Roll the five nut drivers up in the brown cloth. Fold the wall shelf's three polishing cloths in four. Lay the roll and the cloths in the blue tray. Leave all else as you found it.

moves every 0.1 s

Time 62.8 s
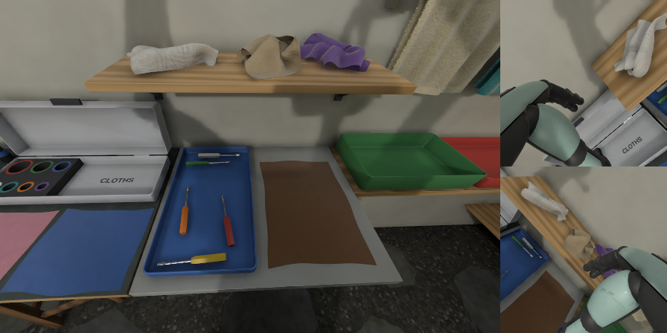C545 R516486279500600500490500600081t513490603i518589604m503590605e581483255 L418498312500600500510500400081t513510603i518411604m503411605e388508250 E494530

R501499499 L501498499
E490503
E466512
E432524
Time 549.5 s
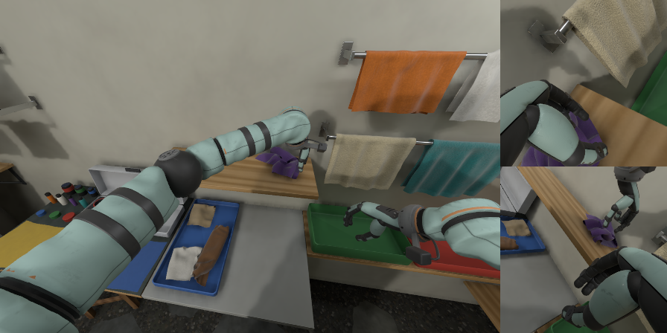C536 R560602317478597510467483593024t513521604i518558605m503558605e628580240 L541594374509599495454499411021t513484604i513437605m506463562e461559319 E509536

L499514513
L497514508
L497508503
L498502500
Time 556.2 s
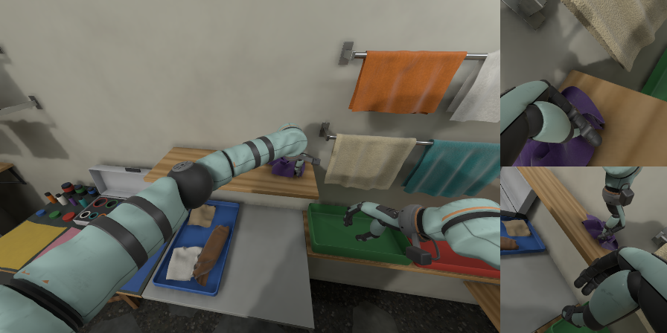C536 R560601317478597510467483593024t513521604i518558605m503558605e629580240 L540606380503600498454500411000t509448598i518479594m505457558e466564317 E509536

L501488497
L501487497
L501488497
L500489497
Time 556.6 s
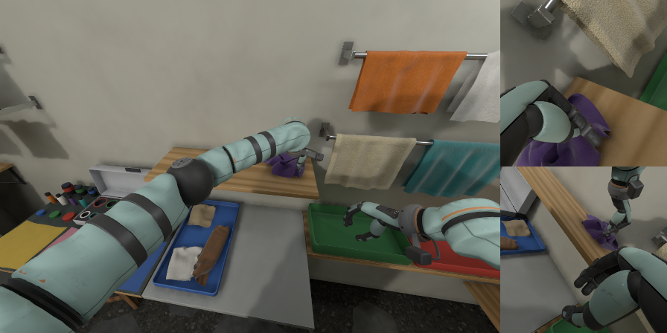C536 R560601317478597510467483593024t513521604i518558605m503558605e629580240 L541602379503600498454500411000t509448598i518479594m505457558e467562317 E509536

L500491497
L499494498t504515507i496479511m500503501
Lt503515506i497479511m500504502
L499498499t503513504m500504502
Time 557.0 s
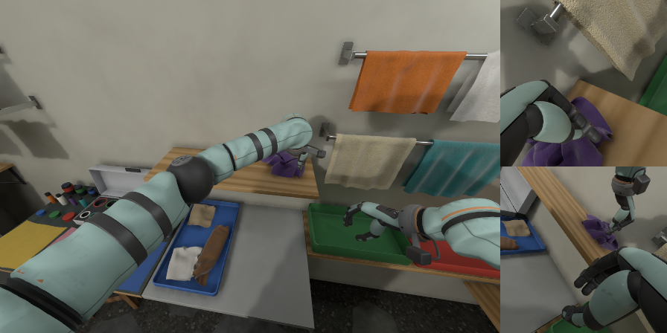C536 R560601317478597510467483593024t513521604i518558605m503558605e629580240 L541600379503600498454500411000t508455601i516471600m505460560e467561317 E509536

Lt504510502i499486505m500504502
L498498498t504507502
L498498498t504504501i501494502
hold
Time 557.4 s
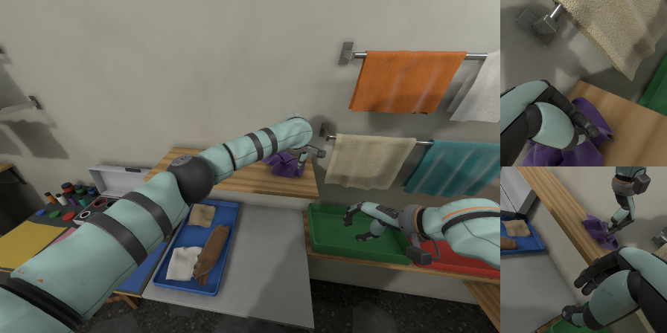C536 R560601317478597510467483593024t513521604i518558605m503558605e629580240 L542600379503600498454500411000t507459601i516465603m505463562e468561316 E509536

Lt502503501i501493503
Lt501512504i500483505m500500508
Lt501525505i502465506m499495525
Lt501540502i503458502m498466540
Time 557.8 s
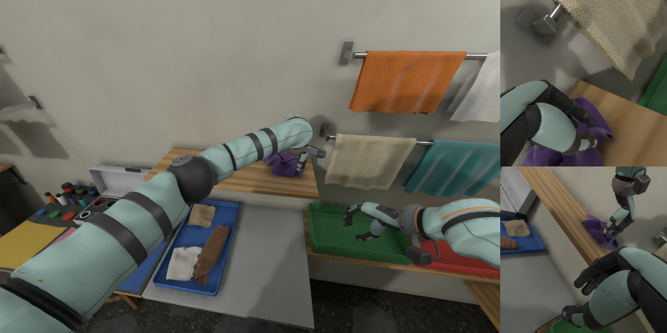C536 R560601317478597510467483593024t513521604i518558605m503558605e629580240 L542600379503600498454500411011t508475606i517441609m505462579e468561316 E509536

Lt503539499i502465498m498454534
Lt503528497m500459517
Li500488497m501478503
Lt502507498m500487499
